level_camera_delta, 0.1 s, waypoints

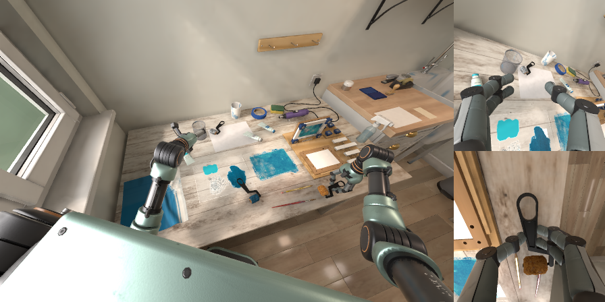R 519 679 319, -9 100 -2, 26 0 -96, 14, tips 0 -13 145, 12 18 147, -12 17 146. L -143 492 483, 15 49 86, 89 -45 9, 50, tips 0 34 145, 12 -33 146, -12 -33 147. Base. Head 14 52. Camera 726, 0 79 61, 100 0 0

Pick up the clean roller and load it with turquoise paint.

R480460520508472503486t500529482i500477489m500475489 L500500500499500500501t500501500i500499500m500500500 B500500500 E498501
